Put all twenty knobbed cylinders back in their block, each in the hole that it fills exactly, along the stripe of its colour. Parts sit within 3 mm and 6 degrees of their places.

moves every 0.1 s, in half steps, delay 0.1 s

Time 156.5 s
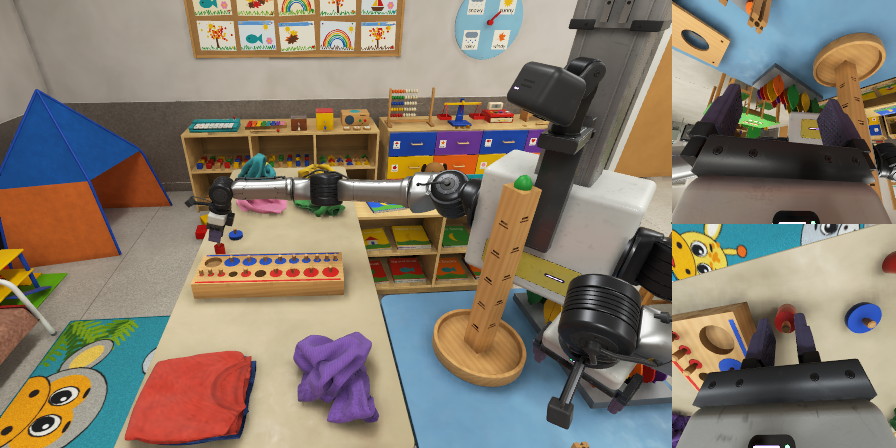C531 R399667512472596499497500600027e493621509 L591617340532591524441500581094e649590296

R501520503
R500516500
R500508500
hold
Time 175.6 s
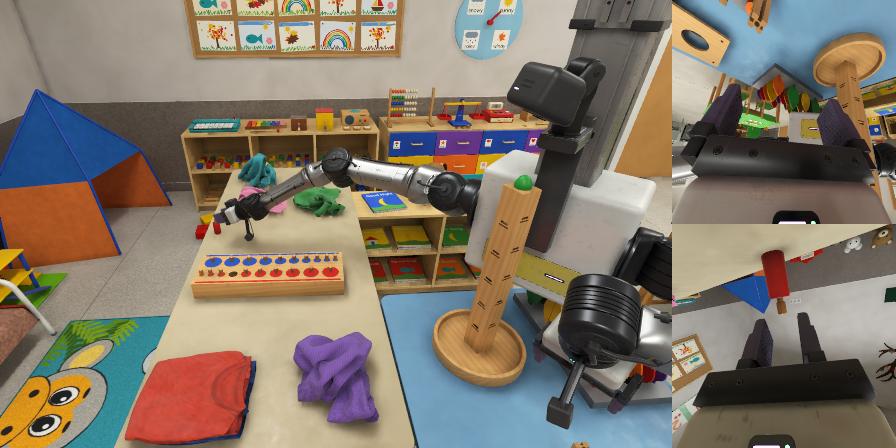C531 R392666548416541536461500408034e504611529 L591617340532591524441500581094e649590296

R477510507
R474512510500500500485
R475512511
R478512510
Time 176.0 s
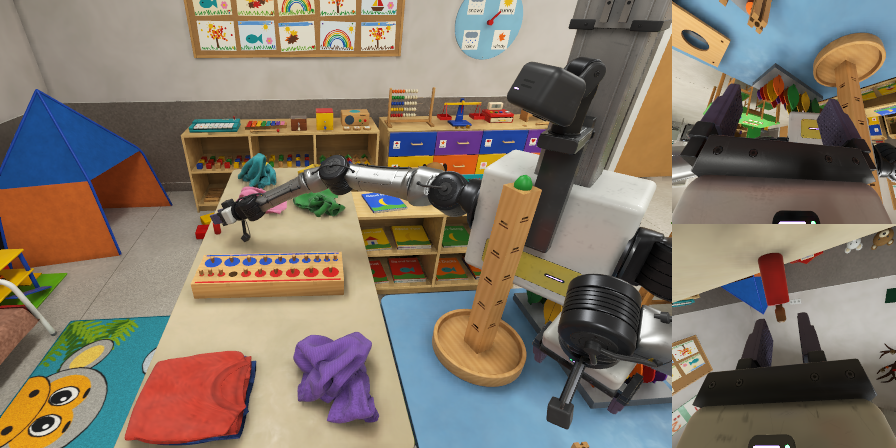C531 R388668549416541535461500408034e502617524 L591617340532591524441500581094e649590296

R482508509
R485506506
R491502503
hold
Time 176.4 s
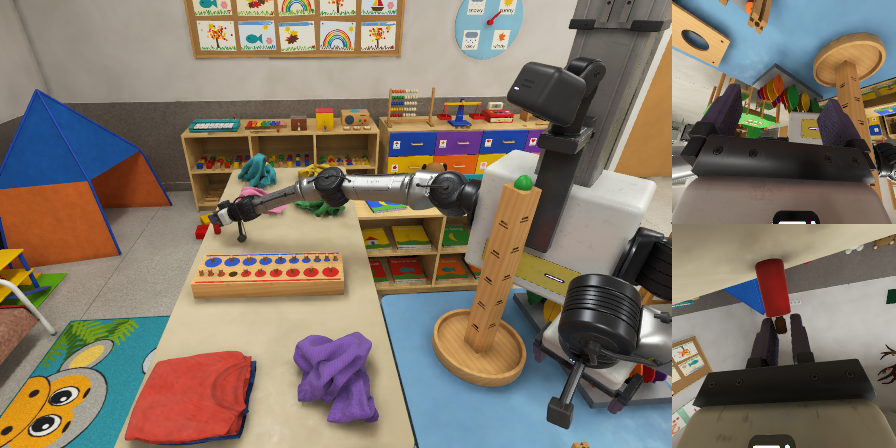C531 R384670551416541535461499408019e498623517 L591617340532591524441500581094e649590296

hold
hold
R500500500500500500481
hold
hold
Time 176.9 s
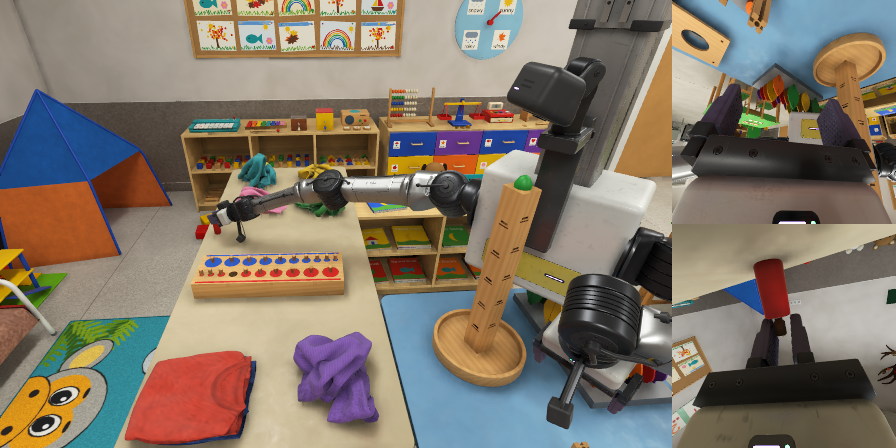C531 R384670551416541535461499408019e498624516 L591617340532591524441500581094e649590296

hold
hold
hold
R500496500
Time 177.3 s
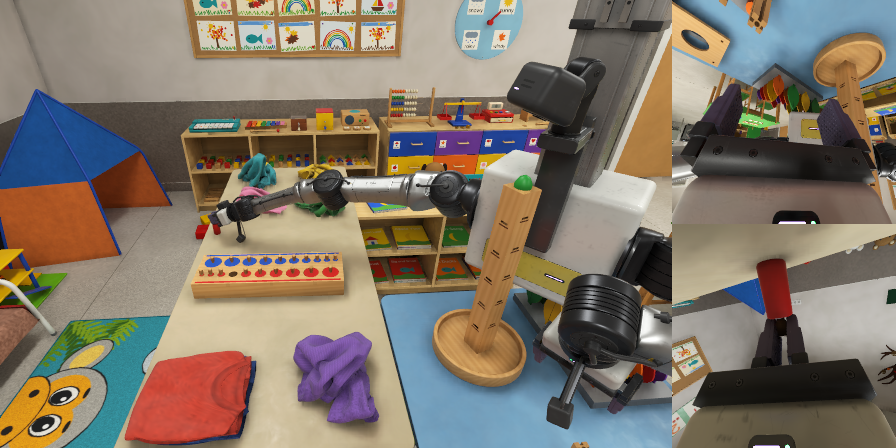C531 R384670551416541535461499408011e498624516 L591617340532591524441500581094e649590296

R503484499
R516478495
R535478488
R555486478
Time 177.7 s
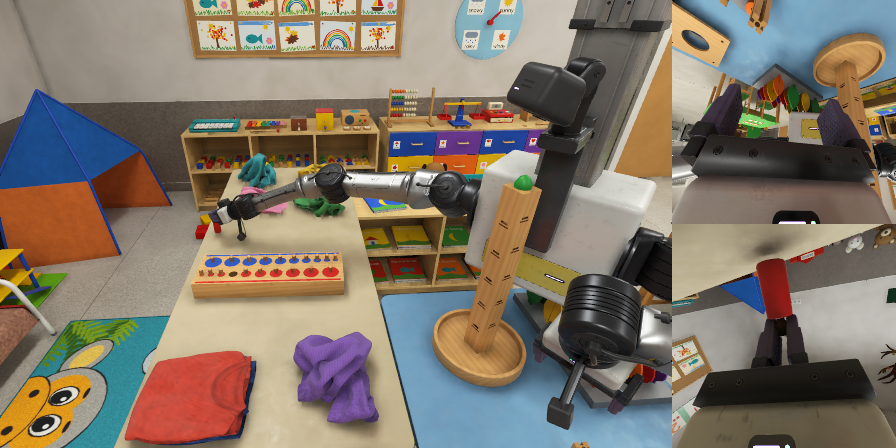C531 R386667550416540536461500408011e499620520 L591617340532591524441500581094e649590296

R569494470501500498500
R579498465
R584500462e539432542
R585502465e537444535
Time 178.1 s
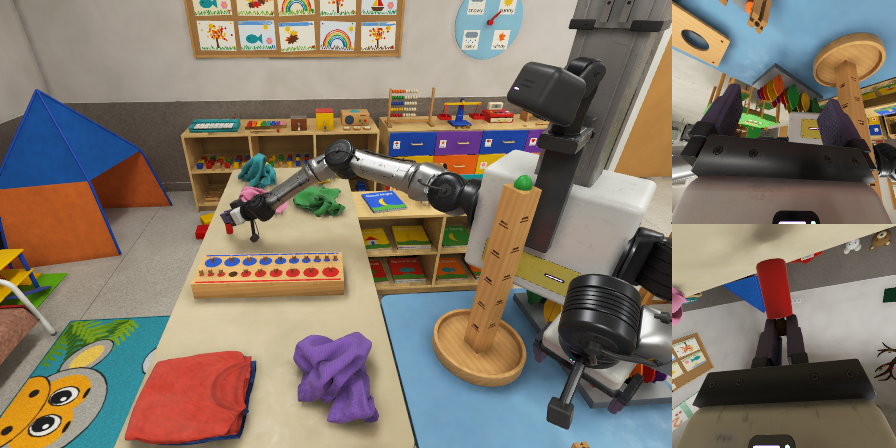C531 R400665544416541536461500408011e507605532 L591617340532591524441500581094e649590296

R584502466e533450528
R578502468500500500500
R568502472
R554506476
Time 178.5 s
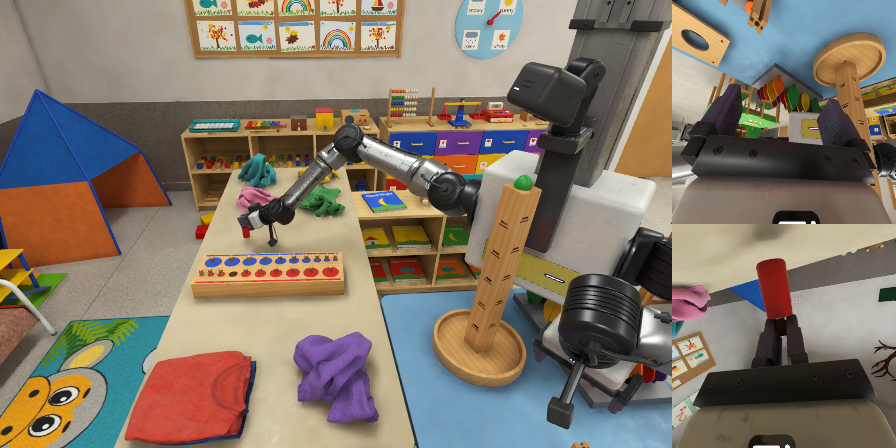C531 R417666537416540536461500408011e514594538 L591617340532591524441500581094e649590296

R541508484
R529510488
R516508495
R508508496
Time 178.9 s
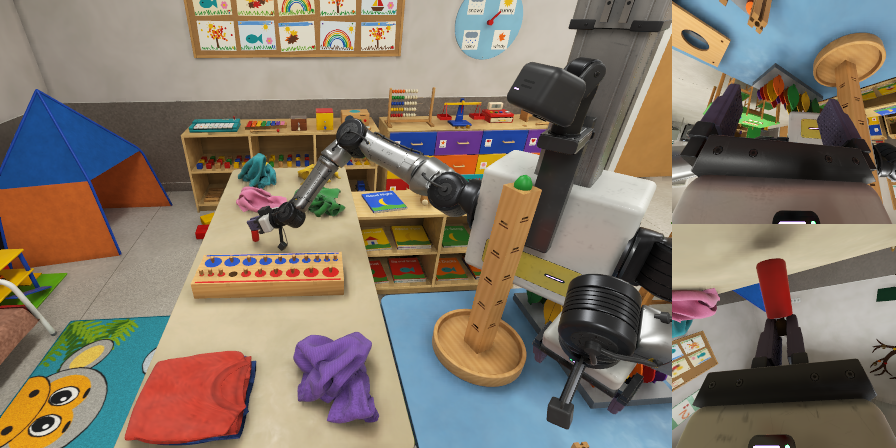C531 R425667534416541536461500408011e516590539 L591617340532591524441500581094e649590296

hold
R500502500
hold
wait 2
R500506500
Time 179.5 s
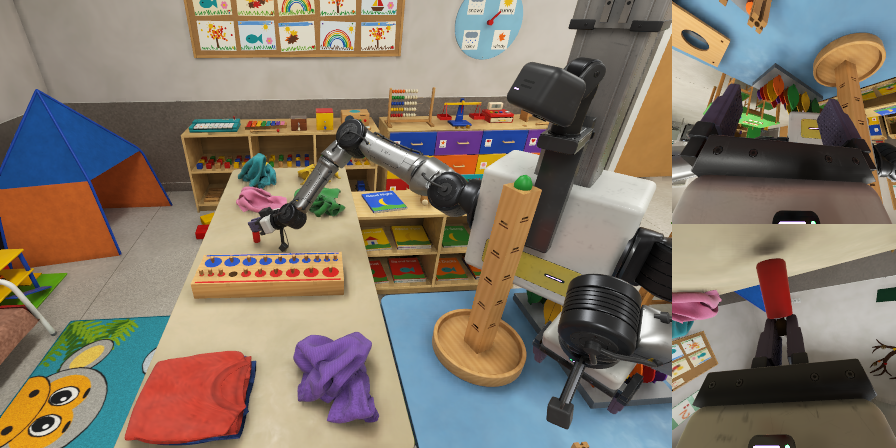C531 R425668534416541536461500408011e516590539 L591617340532591524441500581094e649590296

R500510500
R500512500
R500508500
R500506500
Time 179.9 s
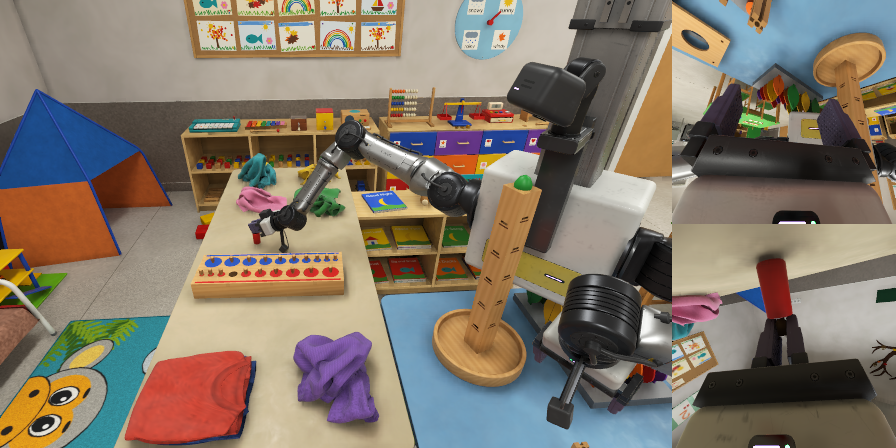C531 R425670534416541536461500408011e516591539 L591617340532591524441500581094e649590296

R500504500500500500516
hold
hold
hold
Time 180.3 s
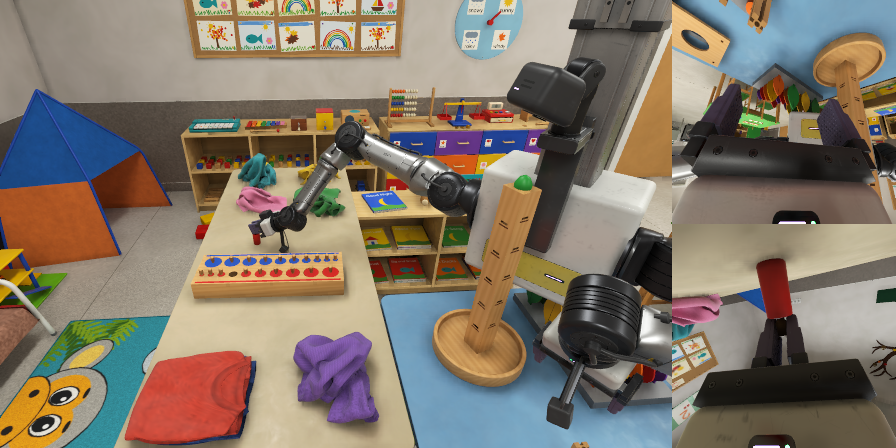C531 R425670534416541536461500408011e515592539 L591617340532591524441500581094e649590296

hold
hold
hold
R500492500
R503482499
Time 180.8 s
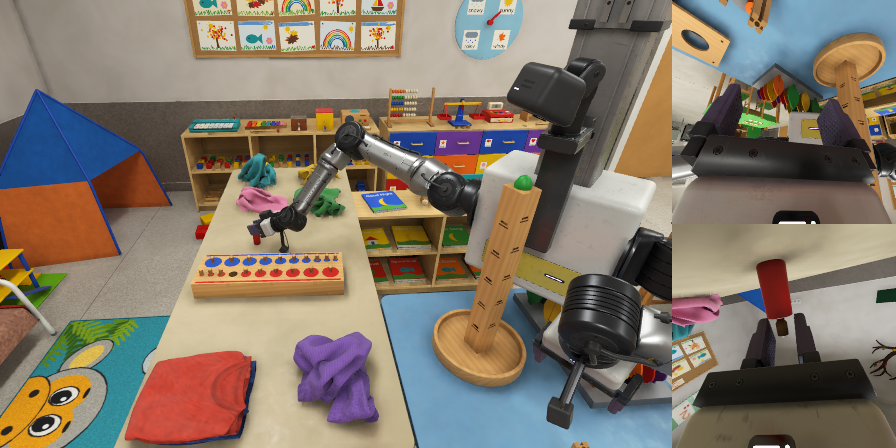C531 R425670534416541536461500408027e515592539 L591617340532591524441500581094e649590296

R503474499
R504472499498502499500
R506482500490512497500
R506492500481522494500
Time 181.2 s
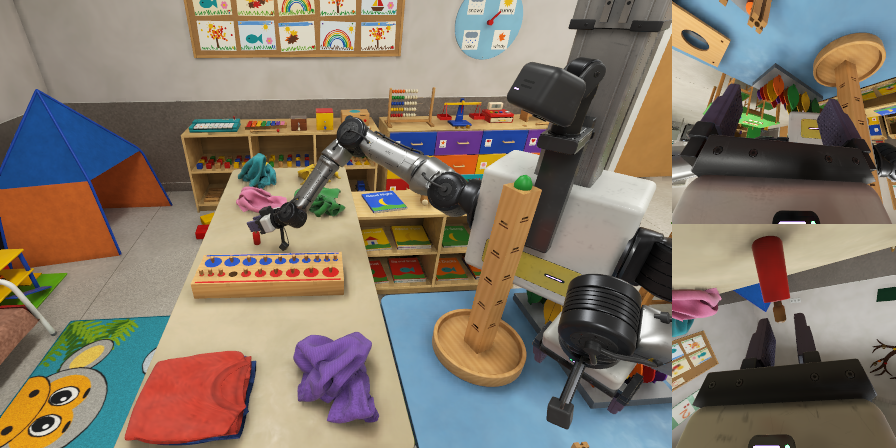C531 R426666533416541536460500408027e517589540 L591617340532591524441500581094e649590296

R504496499475528492500
R504494501475530492500
R506494502476530490500
R506494502476528490500
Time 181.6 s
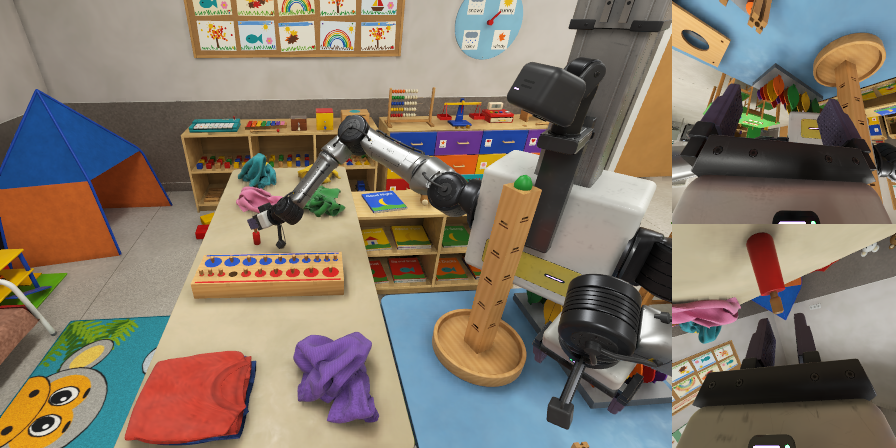C531 R427664533426551543445489418027e517587540 L591617340532591524441500581094e649590296

R506492500477528493500
R506490500477528493500
R504490499476528490500
R502490501476530490500
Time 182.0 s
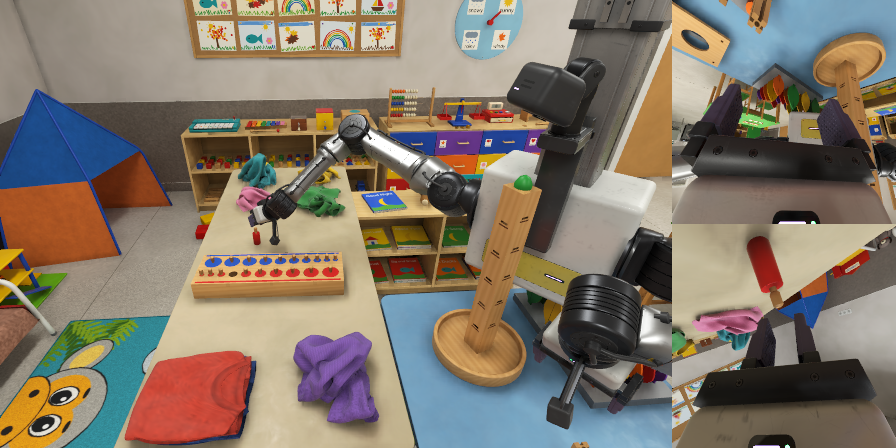C531 R428663533438563547428480433027e517587540 L591617340532591524441500581094e649590296

R503492499475530492500
R503492499475528492500e499510502
R500492500476528490500e497514501
R497492501476530490500e494514498
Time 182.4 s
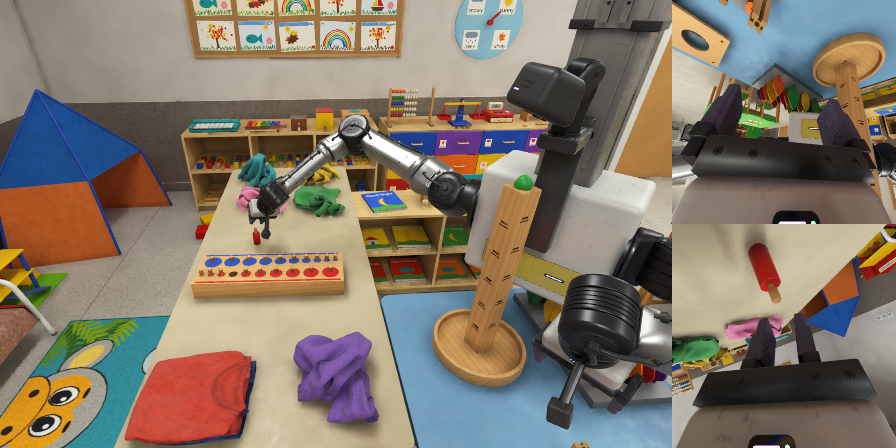C531 R429661533452575547415475453027e517588540 L591617340532591524441500581094e649590296

R495496503477530493500e489514494
R495502503477528493500
R495506503475528492500
R496510501476528490500
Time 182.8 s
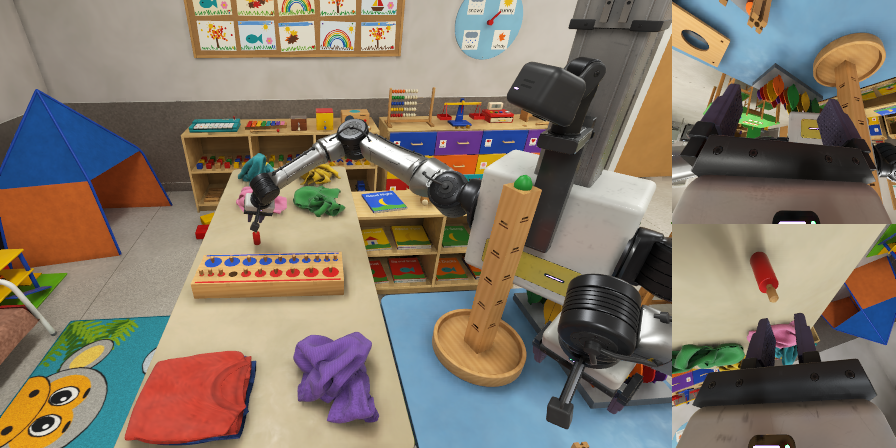C531 R428660534467585541406475477027e516591539 L591617340532591524441500581094e649590296

R496514501478528491500
R498514499477530493500
R501512498475530492500
R501512498475528492500
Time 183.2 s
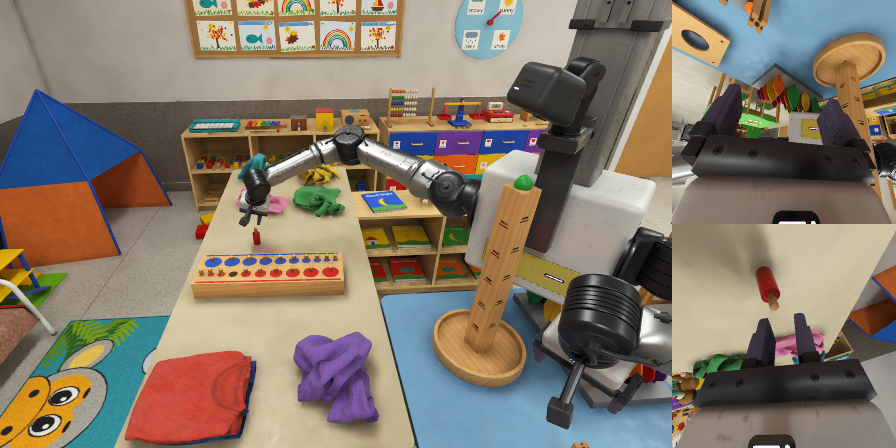C531 R427662534479592533402478497027e513595537 L591617340532591524441500581094e649590296

R501512498475528492500
R501510498477528493500
R501508496478528491500
R502506494476528490500
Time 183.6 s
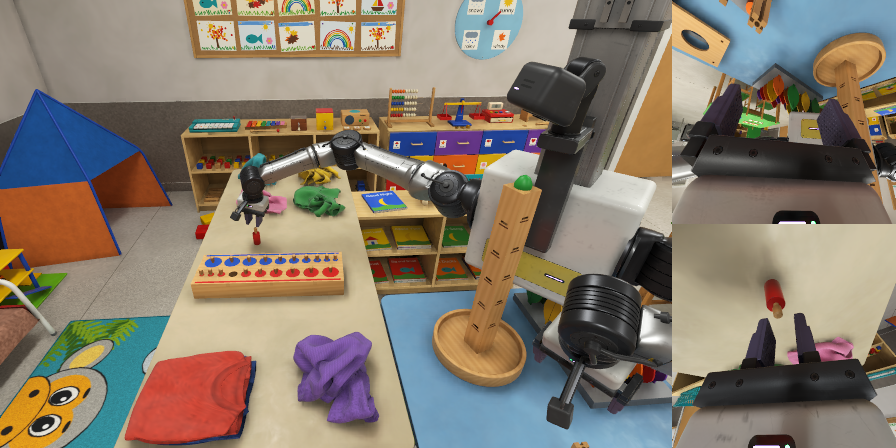C531 R428665533491598518404486524027e510598535 L591617340532591524441500581094e649590296

R502504494475530492500
R501502496477528493500
R501502498487518496500
hold
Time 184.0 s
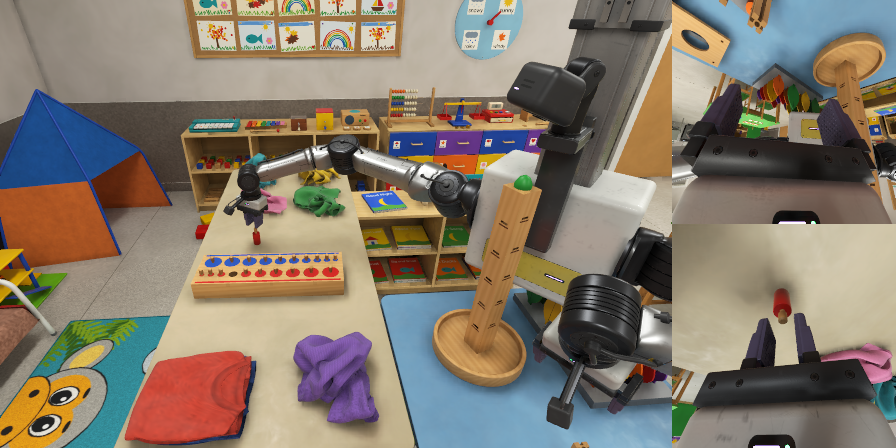C531 R428666532499600502410498544027e508601533 L591617340532591524441500581094e649590296

hold
hold
hold
R500506500
R500512500
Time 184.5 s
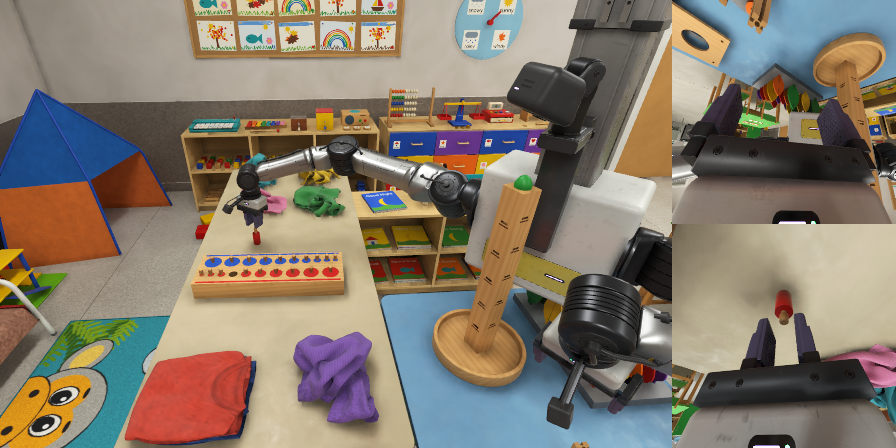C531 R428666532500600500412500547027e508602533 L591617340532591524441500581094e649590296

R500518500
R500520500500500500492
R500520500
R499520502
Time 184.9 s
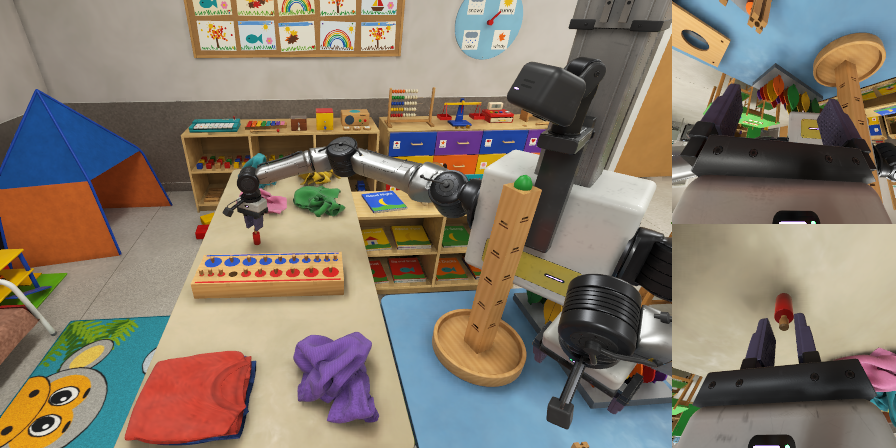C531 R428669532500600500412500547027e507603532 L591617340532591524441500581094e649590296

R500518500
R500514500
R500508500
hold
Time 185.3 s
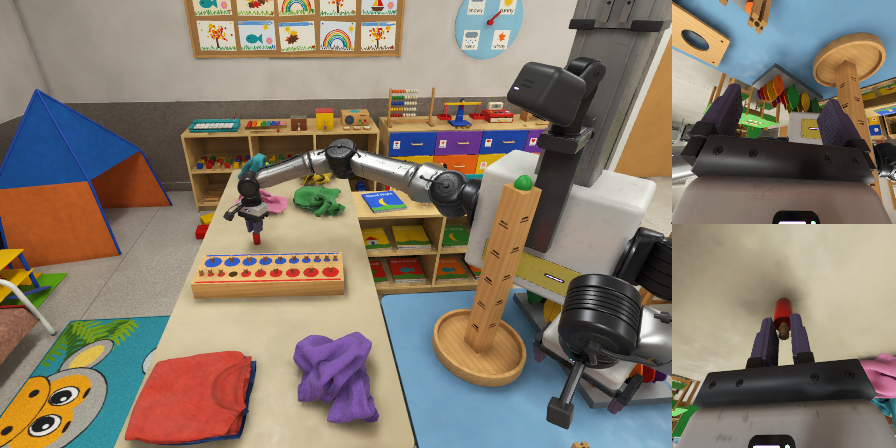C531 R428673532500600500412500547019e507604532 L591617340532591524441500581094e649590296

hold
R500500500500500500481
hold
hold
hold
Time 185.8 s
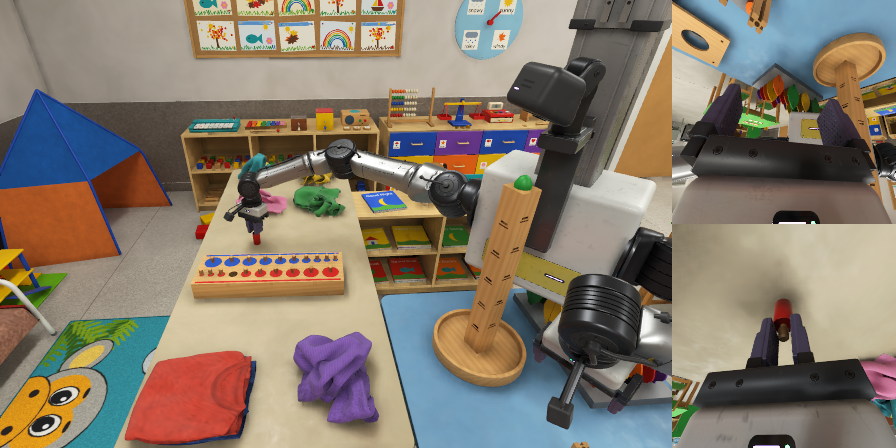C531 R428673532499600500412500547017e507604531 L591617340532591524441500581094e649590296

hold
hold
R501498498
R501486498
R499472497500502500500
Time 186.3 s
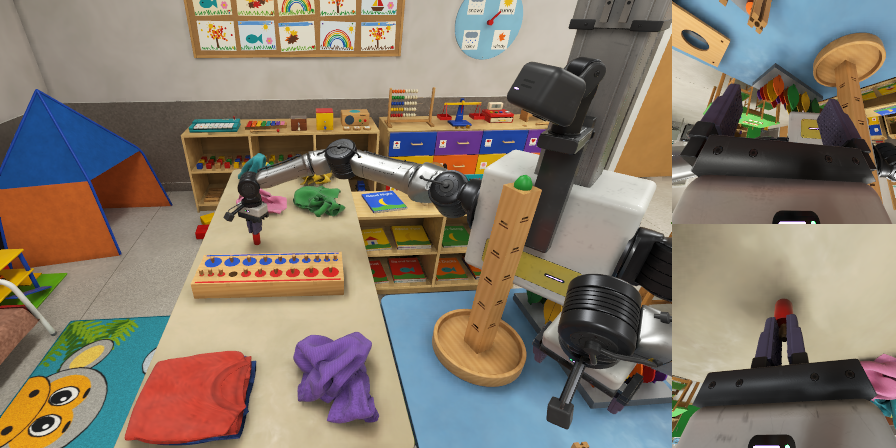C531 R428673532500600500412500547011e507604532 L591617340532591524441500581094e649590296

R499454491500514500500
R499442479498528499500
R497434459500536500500
R493436437501536498500
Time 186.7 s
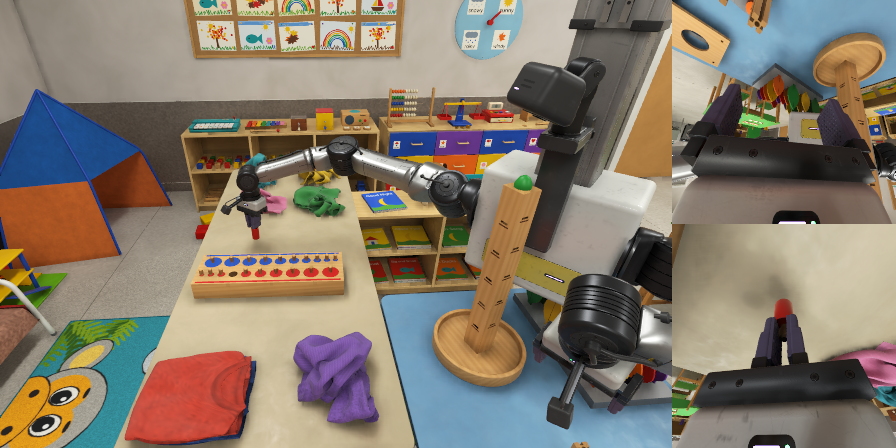C531 R428665530499600500416500555011e508601533 L591617340532591524441500581094e649590296

R492446415501536498500
R491458405498536499500
R491472398498538499500
R491482398500538500500
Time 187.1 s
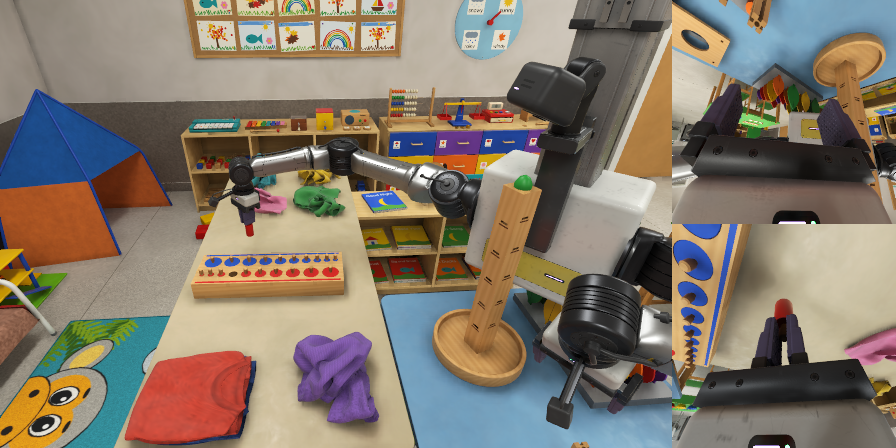C531 R426653514500600500433500575011e506602531 L591617340532591524441500581094e649590296

R490492394500536500500
R490498394500536500500
R492504396500536500500
R492508403500538500500
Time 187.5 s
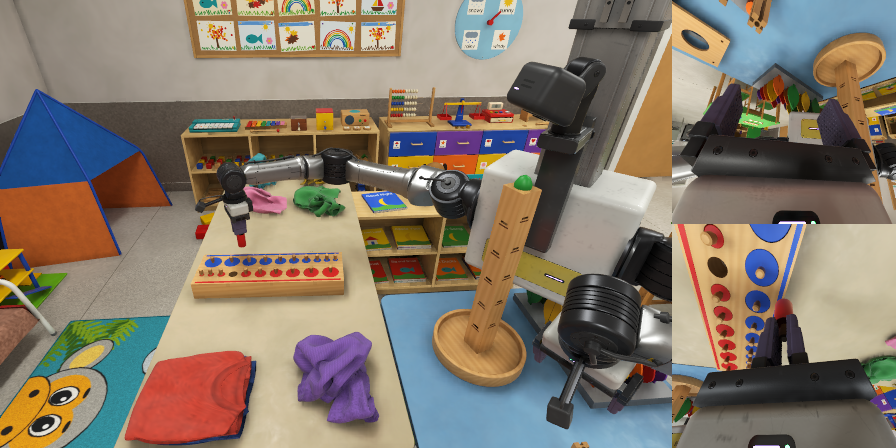C531 R424651493500600500455500589011e500608524 L591617340532591524441500581094e649590296

R492512413500538500500e473522453
R493516424498536499500
R495520446498536499500
R497524463500534500500
